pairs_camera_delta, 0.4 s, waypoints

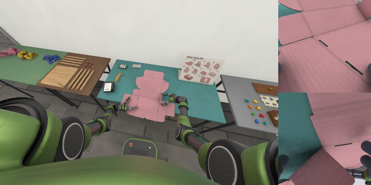R 264 81 1026, -67 23 70, -30 79 -54, 107, tips 0 -63 146, 12 61 147, -12 61 147. L -71 114 1028, 73 -36 59, 63 69 -36, 126, tips 0 75 146, 12 -74 147, -12 -73 147. Base. Camera 1748, 0 -53 -85

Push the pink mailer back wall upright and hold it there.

R: position x=-57 y=+8 z=+5 rotation rx=+1.4 ry=-4.8 rz=+3.3 grip=+1 thumb thumb_x=+0 thumb_y=+0 thumb_z=+0 index index_x=+0 index_y=+0 index_z=+0 middle middle_x=+0 middle_y=+0 middle_z=+0 | L: position x=+0 y=+5 z=+7 rotation rx=-0.6 ry=-1.1 rz=+0.0 grip=-9 thumb thumb_x=+0 thumb_y=-5 thumb_z=+1 middle middle_x=+0 middle_y=+2 middle_z=+0 | base forward=+0 left=+0 turn_left=+0.0
